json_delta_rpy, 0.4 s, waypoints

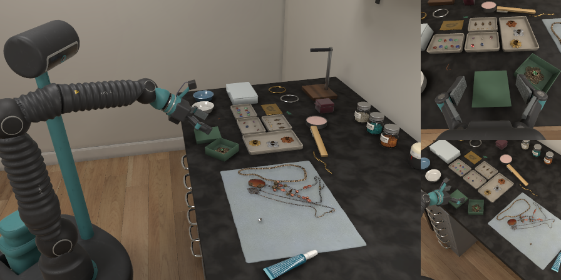R 301 484 49, 57 57 -59, 71 -71 0, 96. Camera 996 -375 616, -54 68 -49, 80 60 -5

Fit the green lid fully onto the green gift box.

{"arm": {"position": {"x": 0.0, "y": 0.2, "z": -34.2}, "rotation": {"roll": -0.5, "pitch": 0.2, "yaw": 0.0}}}
